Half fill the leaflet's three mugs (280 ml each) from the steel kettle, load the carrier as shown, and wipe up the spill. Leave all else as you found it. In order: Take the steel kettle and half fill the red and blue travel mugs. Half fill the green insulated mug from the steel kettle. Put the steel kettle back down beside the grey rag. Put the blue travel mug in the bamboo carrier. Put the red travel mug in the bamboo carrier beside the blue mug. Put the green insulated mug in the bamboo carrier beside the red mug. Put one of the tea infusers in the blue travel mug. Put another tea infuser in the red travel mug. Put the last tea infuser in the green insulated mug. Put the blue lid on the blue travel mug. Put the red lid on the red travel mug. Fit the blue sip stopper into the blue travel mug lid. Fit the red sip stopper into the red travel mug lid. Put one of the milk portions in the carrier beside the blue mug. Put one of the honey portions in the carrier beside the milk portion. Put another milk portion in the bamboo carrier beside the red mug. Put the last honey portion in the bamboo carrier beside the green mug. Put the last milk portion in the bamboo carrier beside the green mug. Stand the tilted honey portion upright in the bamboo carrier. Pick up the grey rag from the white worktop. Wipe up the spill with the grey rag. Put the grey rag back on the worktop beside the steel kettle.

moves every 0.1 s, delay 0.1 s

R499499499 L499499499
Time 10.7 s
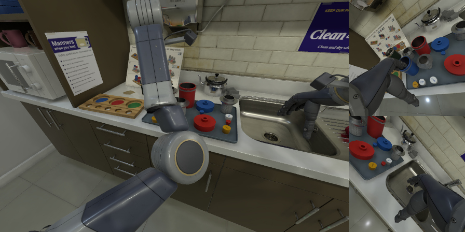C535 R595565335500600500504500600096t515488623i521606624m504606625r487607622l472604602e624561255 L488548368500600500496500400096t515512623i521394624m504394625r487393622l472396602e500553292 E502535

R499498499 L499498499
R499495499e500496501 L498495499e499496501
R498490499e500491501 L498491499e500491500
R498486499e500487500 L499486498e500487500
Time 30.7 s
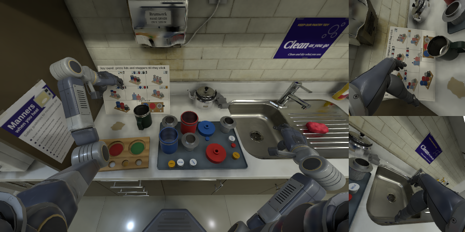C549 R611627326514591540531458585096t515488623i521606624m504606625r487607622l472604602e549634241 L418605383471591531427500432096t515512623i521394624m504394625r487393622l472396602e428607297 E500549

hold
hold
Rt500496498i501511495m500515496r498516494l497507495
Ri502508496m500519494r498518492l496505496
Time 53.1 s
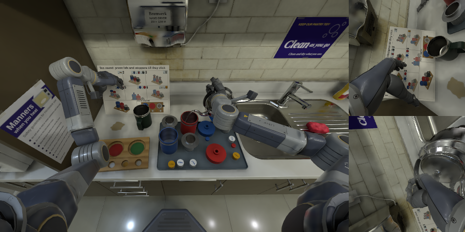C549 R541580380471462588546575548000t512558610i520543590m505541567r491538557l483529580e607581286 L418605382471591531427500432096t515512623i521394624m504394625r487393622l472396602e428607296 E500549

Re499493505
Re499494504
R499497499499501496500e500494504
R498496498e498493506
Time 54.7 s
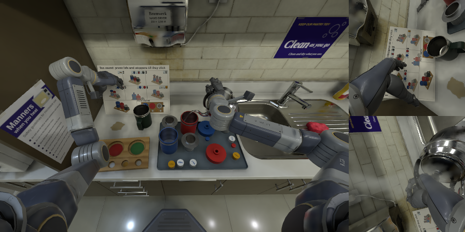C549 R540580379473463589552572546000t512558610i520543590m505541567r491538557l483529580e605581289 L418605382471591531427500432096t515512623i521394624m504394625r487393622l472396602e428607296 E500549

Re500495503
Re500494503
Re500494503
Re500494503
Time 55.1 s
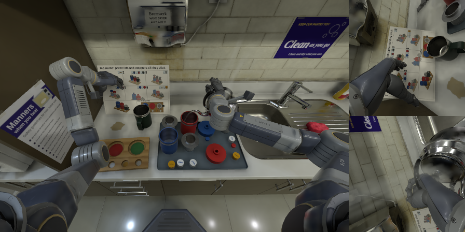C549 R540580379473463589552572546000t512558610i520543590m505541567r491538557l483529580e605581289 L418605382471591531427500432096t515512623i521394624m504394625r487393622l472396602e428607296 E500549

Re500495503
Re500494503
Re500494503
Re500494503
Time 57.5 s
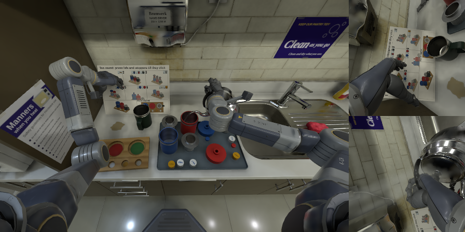C549 R539581379469463588554569548000t512558610i520543590m505541567r491538557l483529580e605580289 L418605382471591531427500432096t515512623i521394624m504394625r487393622l472396602e428607296 E500549

Re500494503
Re500494503
Re500494503
Re500496502
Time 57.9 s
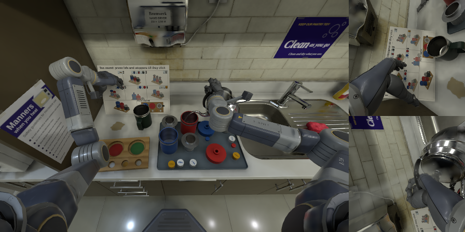C549 R539581379469463588554569548000t512558610i520543590m505541567r491538557l483529580e605580289 L418605382471591531427500432096t515512623i521394624m504394625r487393622l472396602e428607296 E500549

Re500496502
Re500494503
Re499493504
R498496499499500496500e498493505
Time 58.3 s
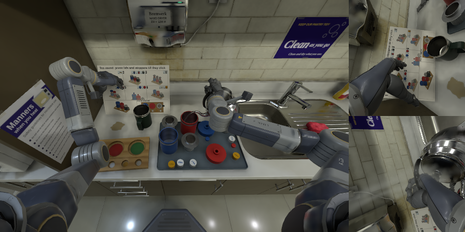C549 R539581379470463588554569548000t512558610i520543590m505541567r491538557l483529580e605580289 L418605382471591531427500432096t515512623i521394624m504394625r487393622l472396602e428607296 E500549

R497496499499500495500e498494505
R497496498e497494505
R498497498498501496500e498494505
Re499494504
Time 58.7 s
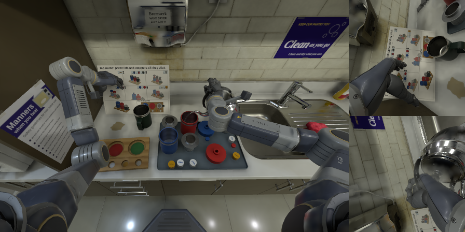C549 R538581379469463588556568548000t512558610i520543590m505541567r491538557l483529580e604580290 L418605382471591531427500432096t515512623i521394624m504394625r487393622l472396602e428607296 E500549

Re499495503
Re499495503
Re500495503
Re500494503
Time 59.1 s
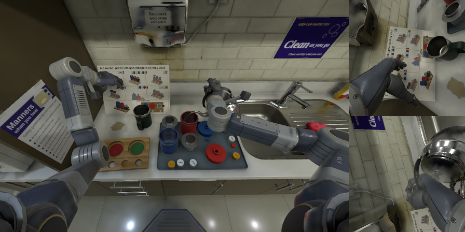C549 R538581379469464588556568547000t512558610i520543590m505541567r491538557l483529580e604580290 L418605382471591531427500432096t515512623i521394624m504394625r487393622l472396602e428607296 E500549

Re500493503
Re500495502
Re500496502
Re499495503
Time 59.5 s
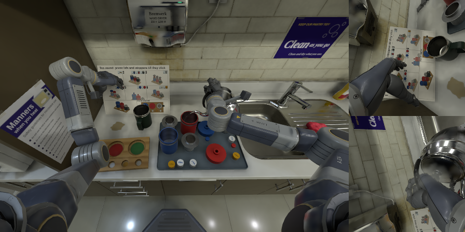C549 R538581379469464588556568547000t512558610i520543590m505541567r491538557l483529580e604580290 L418605382471591531427500432096t515512623i521394624m504394625r487393622l472396602e428607296 E500549

Re500494503
Re500494503
Re500496502
Re500495502
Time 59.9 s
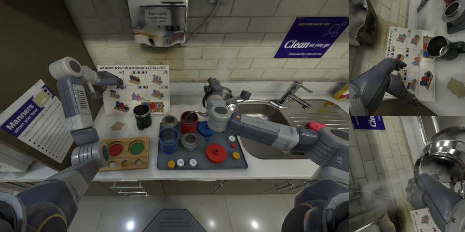C549 R538581379469464588556568547000t512558610i520543590m505541567r491538557l483529580e604580290 L418605382471591531427500432096t515512623i521394624m504394625r487393622l472396602e428607296 E500549

Re500493503
Re500494503
Re500496502
Re500496502
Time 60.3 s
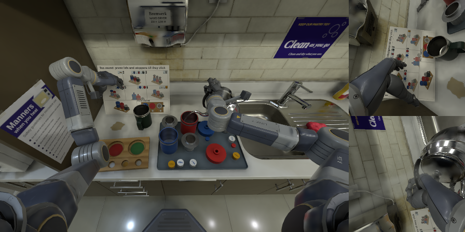C549 R538581379469464588556568547000t511558610i520543590m505541567r491538557l483529580e604579290 L418605382471591531427500432096t515512623i521394624m504394625r487393622l472396602e428607296 E500549

Re500494503
Re500494503
Re500494503
R498496498499499497500e500495502
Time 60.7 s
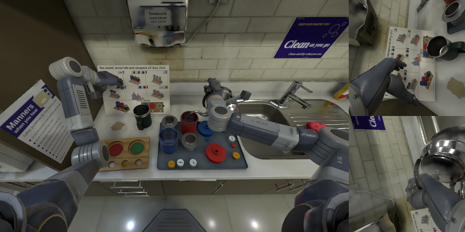C549 R538581379469464588556568547000t511558610i520543590m505541567r491538557l483529580e604579290 L418605382471591531427500432096t515512623i521394624m504394625r487393622l472396602e428607296 E500549

R497496498499499496500e499494503
R497496498e499493504
R497497498498499496500e498494504
R497497498e499495503
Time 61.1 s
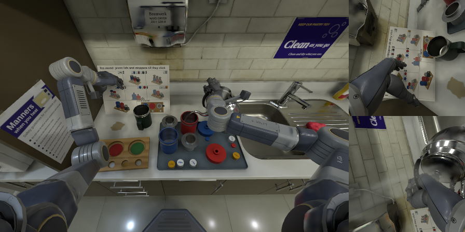C549 R537580379468464588557567548000t511560609i520541592m505542566r491538557l483529580e604579291 L418605382471591531427500432096t515512623i521394624m504394625r487393622l472396602e428607296 E500549

R498496498499500496500t510524480m500498498r499500501e500494503
Rm501496495r498500503l502500497e500494503
Rr497501504l503500496e500494503
Rm502495496r497502504e499495503
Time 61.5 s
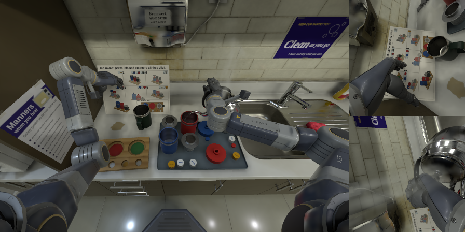C549 R537580379467464587557566549000t511561608i520539593m505542566r490537559l483529579e604579291 L418605382471591531427500432096t515512623i521394624m504394625r487393622l472396602e428607296 E500549

Rm503494496r498503503e500496502
Rr499503501l504500496e500495502
Rm503494497r501503498l504501496e500493503
Re500494503
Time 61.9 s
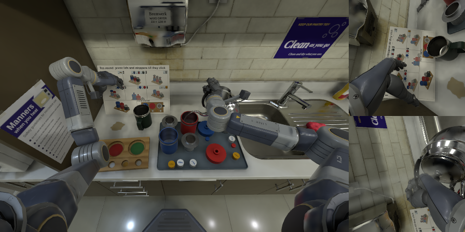C549 R537580379467464587557566549000t511561609i520539593m506542566r489538561l484529577e604579291 L418605382471591531427500432096t515512623i521394624m504394625r487393622l472396602e428607296 E500549

Rm499498498r502499497e499495503
Rm498497495r502499496l504501497e500495502
Rm497496495r502499495e500495502
Rr501500494l504502497e500496502
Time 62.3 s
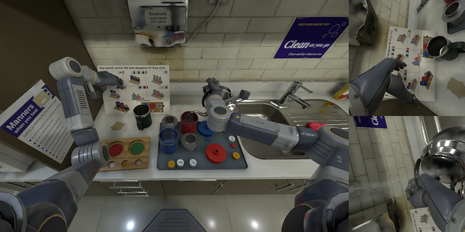C549 R536580379467464587557566549000t511561608i520539593m505542566r491537559l485529574e604579291 L418605382471591531427500432096t515512623i521394624m504394625r487393622l472396602e428607296 E500549

Rm499495496r499501498e499495503
Rm501494496r499501500l504502498e499495503
Rm503494497r499501501l505502496e500496502
Re500495502
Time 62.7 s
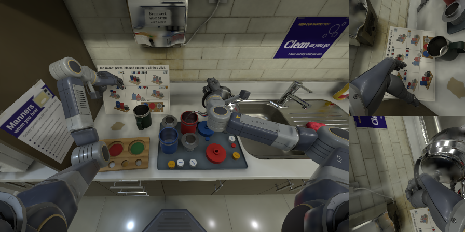C549 R536580379467464587557566549000t511561608i520539593m504542566r491537558l485530572e604579291 L418605382471591531427500432096t515512623i521394624m504394625r487393622l472396602e428607296 E500549

Re501494502
Rm500498498e500494503
Rm500497495r499501500l505502496e500494503
Rl505502495e500495502
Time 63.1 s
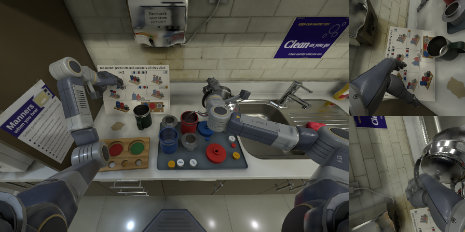C549 R537580379467464587557566549000t511561608i520539593m505542566r491537558l485530571e604578291 L418605382471591531427500432096t515512623i521394624m504394625r487393622l472396602e428607296 E500549

Rm501496495e500496502
Rm502495496l505502495e500496502
Rm502494496e499495503
R500497499498500499500m502494497e502495501
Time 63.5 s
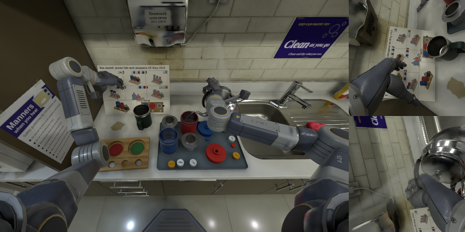C549 R537580379467464587557566549000t511561608i520539593m505542566r491537558l485530569e604579291 L418605382471591531427500432096t515512623i521394624m504394625r487393622l472396602e428607296 E500549

R505498500497500504500e503498498
R510497501497501510500e505502494
R512496501496501512500m500497497e504504493
R510496501496501511500m499496495l505502495e504501495
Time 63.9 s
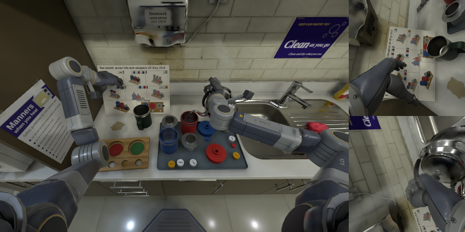C549 R541580380474462589547575546000t511561608i520539593m506542566r491537558l485530569e606581288 L418605382471591531427500432096t515512623i521394624m504394625r487393622l472396602e428607296 E500549

R506497500497501506500e502498499
Re501497501
Rm501495496e500494503
Rm502494496e500494503
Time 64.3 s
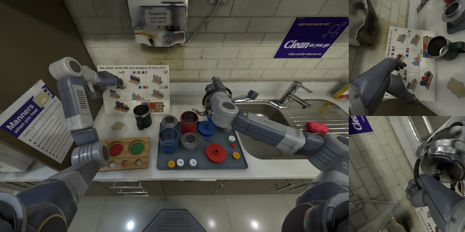C549 R542580380477461589542579545000t511561608i519539593m505542565r491538558l485531568e606582287 L418605382471591531427500432096t515512623i521394624m504394625r487393622l472396602e428607296 E500549

Re500495503
Re500496503
R499497499498500499500e500495503
Re500495503
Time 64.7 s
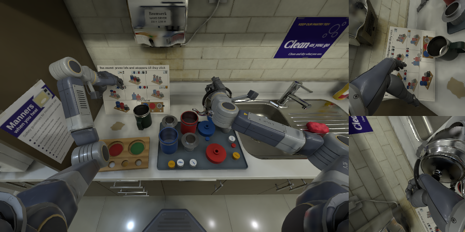C549 R542580380477462589542579545000t511561608i519539593m505542566r491537558l485531568e606582287 L418605382471591531427500432096t515512623i521394624m504394625r487393622l472396602e428607296 E500549

Re500495503
Re500495503
Re500495503
Re500495503
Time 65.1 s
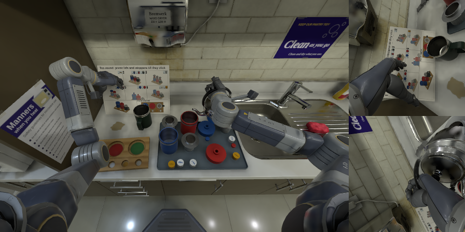C549 R542580380477462589541579545000t511561608i519539593m505542566r491537558l485531568e606582287 L418605382471591531427500432096t515512623i521394624m504394625r487393622l472396602e428607296 E500549

Re500497502
Re500496502
Re500495503
Re500495503
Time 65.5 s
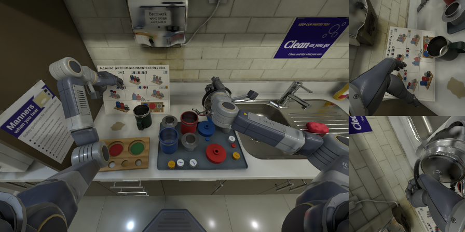C549 R542580380477462589541579545000t511561608i519539593m505542566r491537558l485531568e606582287 L418605382471591531427500432096t515512623i521394624m504394625r487393622l472396602e428607296 E500549

Re500495503
Re500495503
Re500495503
Re500495503
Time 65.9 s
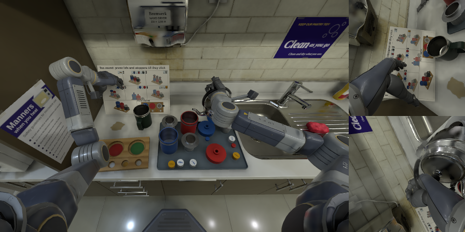C549 R542580380477462590541579545000t511561608i519539593m505542566r491537558l485531568e606582287 L418605382471591531427500432096t515512623i521394624m504394625r487393622l472396602e428607296 E500549

Re500494503
Re500496502
Re500497502
Re500496503
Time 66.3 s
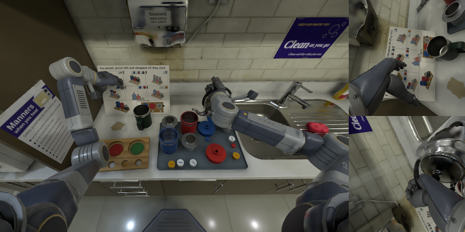C549 R542580380477462589541579545000t511561608i519539593m505542566r491537558l485531568e606582287 L418605382471591531427500432096t515512623i521394624m504394625r487393622l472396602e428607296 E500549

Re500495503
Re500495503
Re500495503
Re500495503
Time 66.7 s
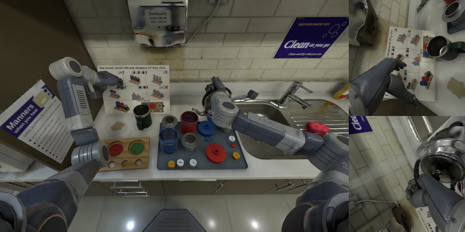C549 R542579380477462590541579545000t511561608i519539593m505542566r491537558l485531568e606582287 L418605382471591531427500432096t515512623i521394624m504394625r487393622l472396602e428607296 E500549

Re500494503
Re500494503
Re500497502
Re500497502
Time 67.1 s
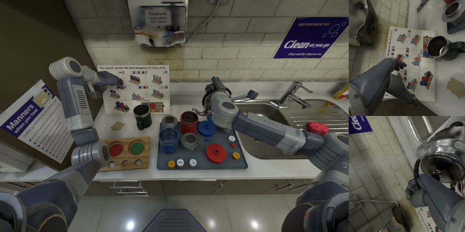C549 R542580380477462589541579545000t511561608i519539593m505542566r491537558l485531568e606582287 L418605382471591531427500432096t515512623i521394624m504394625r487393622l472396602e428607296 E500549

Re500495503
Re500495503
Re500495503
Re500495503
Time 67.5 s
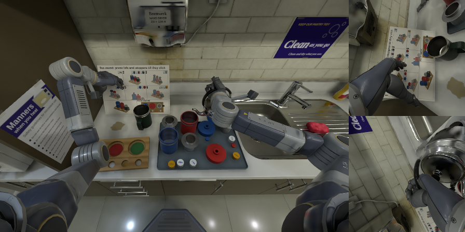C549 R542580380477462590541579545000t511561608i519539593m505542566r491537558l485531568e606582287 L418605382471591531427500432096t515512623i521394624m504394625r487393622l472396602e428607296 E500549

Re500495503
Re500494503
Re500494503
Re500497502
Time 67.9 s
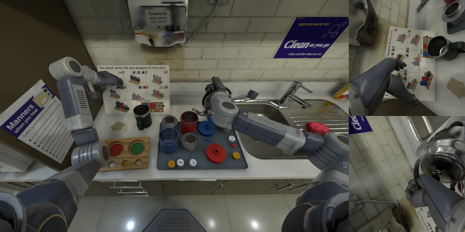C549 R542580380477462589541579545000t511561608i519539593m505542566r491537558l485531568e606582287 L418605382471591531427500432096t515512623i521394624m504394625r487393622l472396602e428607296 E500549

Re500497502
Re500495503
Re500495503
Re500495503
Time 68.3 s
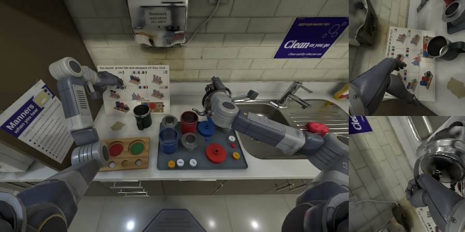C549 R542580380477462590541579545000t511561608i519539593m505542566r491537558l485531568e606582287 L418605382471591531427500432096t515512623i521394624m504394625r487393622l472396602e428607296 E500549

Re500495503
Re500495503
Re500497502
Re500496502
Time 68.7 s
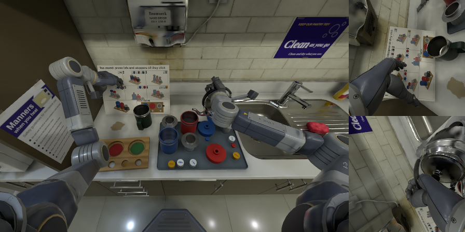C549 R542580380477462589541579545000t511561608i519539593m505542566r491537558l485531568e606582287 L418605382471591531427500432096t515512623i521394624m504394625r487393622l472396602e428607296 E500549

R499495498e501493503
R499488498e501489505
R497479497e501485507
R492472494499498499500e502481507
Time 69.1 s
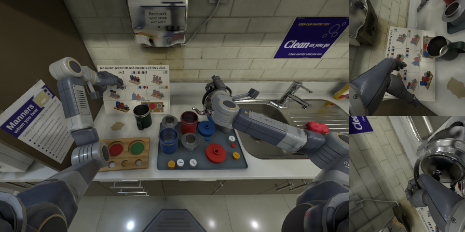C549 R542576380477462589541579545000t511561608i519539593m505542566r491537558l485531568e606580288 L418605382471591531427500432096t515512623i521394624m504394625r487393622l472396602e428607296 E500549

R484473490498496499500e499482509
R473482483498493499500e496487510
R464491477498491499500e493493511
R460496475498490499500e490497512
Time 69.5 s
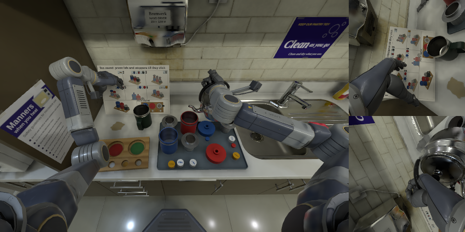C549 R533568375470462587537580548000t511561608i519539593m505542566r491537558l485531568e606576290 L418605382471591531427500432096t515512623i521394624m504394625r487393622l472396602e428607296 E500549

R459497475499490499500m500498498e487498514
R459498475499490499500m500496495e487497515
R463500477498490499500e488498513
R474504483498491499500m501494496e493501506
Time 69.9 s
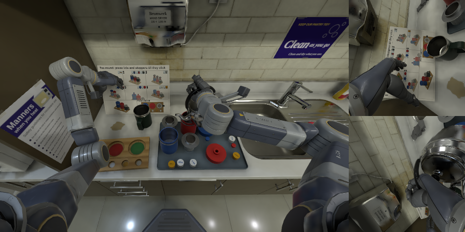C549 R515568364458461582528580553000t511561608i519539593m505542565r491538558l485531568e601576295 L418605382471591531427500432096t515512623i521394624m504394625r487393622l472396602e428607296 E500549

R485507490499494499500m501494497e498501502
R494504495m502493497e501499501
R499499498499499498500e501496501
Re502495501
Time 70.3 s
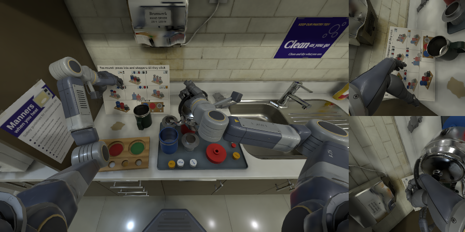C549 R509571361452461579524581554000t511561608i519539593m505542566r491538558l485531568e598579297 L418605382471591531427500432096t515512623i521394624m504394625r487393622l472396602e428607296 E500549

Rm500499498e502495501
Re500495502
Re501494501
Rm500495496e501495501
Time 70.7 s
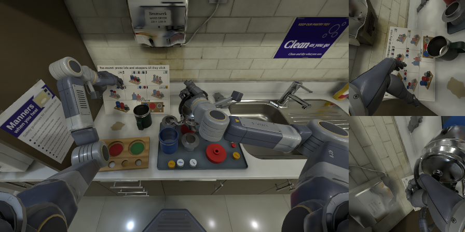C549 R509571361452461579524581554000t511562608i519539593m505543565r491538558l485531568e599578296 L418605382471591531427500432096t515512623i521394624m504394625r487393622l472396602e428607296 E500549

R500498499499500497500m501494497e501495502
Rm501493497e501495502
Re501495501
Re500495502
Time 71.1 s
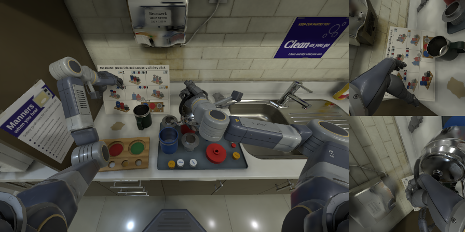C549 R509571361451462578524580554000t511561608i519539593m505542565r491538558l485531567e599578296 L418605382471591531427500432096t515512623i521394624m504394625r487393622l472396602e428607296 E500549

Rm500498498e500496502
Rm500496495e500496502
Rm501495496e501495501
Re501495502
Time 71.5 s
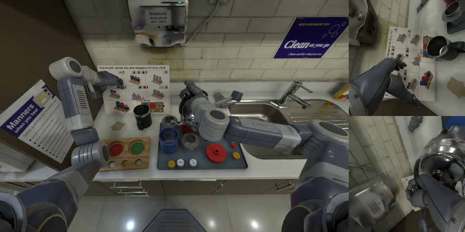C549 R509571361451461578524580554000t511562608i519539593m505543565r491538558l485531567e599579296 L418605382471591531427500432096t515512623i521394624m504394625r487393622l472396602e428607296 E500549

Rm502493497e501494502
R499498497500500497500e500493503
R497498496501500494500e498492505
R494499494503500491500e496492507
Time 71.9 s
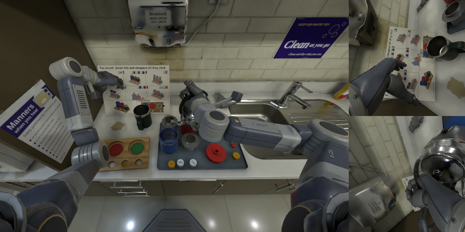C549 R509571360450462578526579556000t511561608i519539593m506542565r491538558l485531567e598578297 L418605382471591531427500432096t515512623i521394624m504394625r487393622l472396602e428607296 E500549

R493499493504500489500e494491508
R492500493504500488500e493490509
R492500493505500487500e492489509
R492499493505500488500e493488509
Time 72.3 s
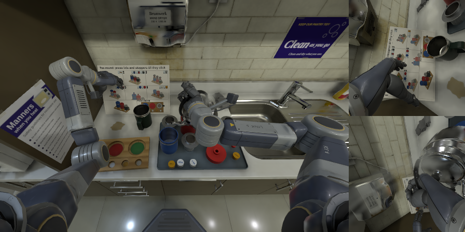C549 R506572358445463575537570562000t511561608i519539593m506542565r491537558l485531567e596576300 L418605382471591531427500432096t515512623i521394624m504394625r487393622l472396602e428607296 E500549

R494499494504500489500e494491507
R496499495502500492500m500498498e496493505
R498498497500500495500m499496496e498494503
Re498494502
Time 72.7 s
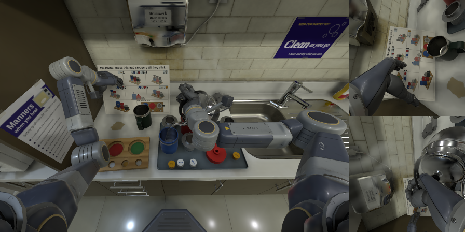C549 R504572356442464573542564565000t511562608i519539593m505543565r491537558l485531567e594574301 L418604382471591531427500432096t515512623i521394624m504394625r487393622l472396602e428607296 E500549

Rm499494496
R500498498500500496500m500493497
Rm501493497
Rm503493497
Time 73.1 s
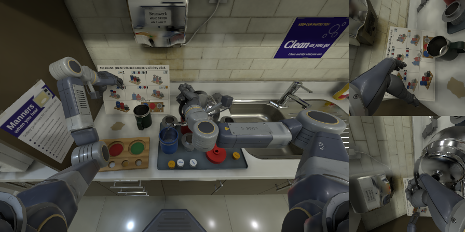C549 R504573356442464573543563565000t511561608i519539593m505542565r491537558l485531567e594574302 L418605382471591531427500432096t515512623i521394624m504394625r487393622l472396602e428607296 E500549

hold
hold
R500498499m500499498
Rl505502496
